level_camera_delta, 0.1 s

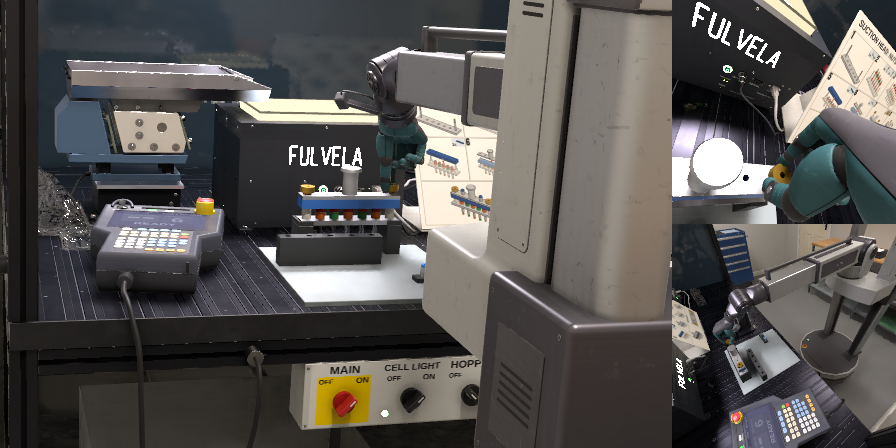R 117 379 1894, 1 100 0, 24 0 97, 2, tips 20 33 122, 16 65 122, 7 35 80, -8 31 74, -18 32 64. Base. Camera 509, 1 23 97, 100 -6 0

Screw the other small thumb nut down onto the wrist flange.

R501500500500500500508t498494500i500505500m500500500r500500500l500500500
